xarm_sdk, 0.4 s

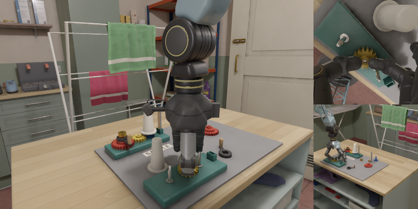R 652 -61 906, 0 -1 -100, 37 -93 0, 11, tips 0 -19 158, 30 95 176, 0 15 160, -30 95 176. Camera 502 322 1163, 50 -83 -26, -86 -51 -3
arm.set_servo_cartesian([651.6, -60.5, 905.8, 179.8, 0.3, 21.7])
arm.set_gripper_position(61)
arm.move_thumb(0.0, -19.4, 158.4)
arm.move_index(30.3, 94.8, 176.4)
arm.move_middle(0.0, 14.9, 160.3)
arm.move_ring(-30.3, 95.1, 176.3)

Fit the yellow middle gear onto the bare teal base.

arm.set_servo_cartesian([651.7, -60.6, 908.0, 179.8, 0.3, 21.7])
arm.set_gripper_position(120)
arm.move_thumb(0.0, -25.4, 158.2)
arm.move_index(30.3, 109.4, 168.4)
arm.move_middle(0.0, 22.1, 160.1)
arm.move_ring(-30.3, 109.6, 168.2)
